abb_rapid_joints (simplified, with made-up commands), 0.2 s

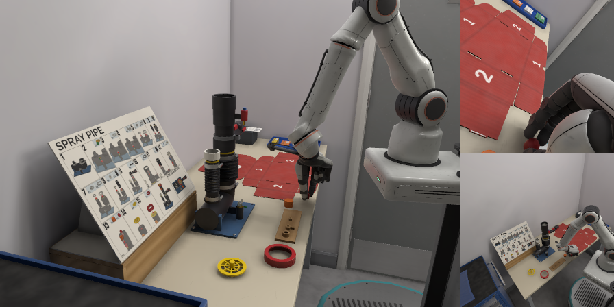R joints -20 30 130 -54 66 143, 392 -11 45, -2 -6 -100, -35 -93 7, 13, tips 21 49 176, 33 82 178, 8 84 178, -14 58 83, -30 58 75. Torso joints 568. Base. Camera 526 1194 586, 11 -94 -32, -99 -12 1
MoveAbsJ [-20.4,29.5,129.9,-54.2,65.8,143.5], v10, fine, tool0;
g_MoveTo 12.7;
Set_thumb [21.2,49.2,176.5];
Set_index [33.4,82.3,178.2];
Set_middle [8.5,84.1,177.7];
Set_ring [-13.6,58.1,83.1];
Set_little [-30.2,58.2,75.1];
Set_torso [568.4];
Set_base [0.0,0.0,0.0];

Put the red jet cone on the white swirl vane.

MoveAbsJ [-20.5,28.0,130.2,-54.1,67.2,142.2], v60, fine, tool0;
g_MoveTo 0.0;
Set_thumb [22.2,60.2,173.5];
Set_index [32.4,76.3,176.2];
Set_middle [9.1,80.0,176.1];
Set_ring [-14.6,58.9,80.5];
Set_little [-30.2,59.2,72.1];
Set_base [0.0,-0.1,0.0];
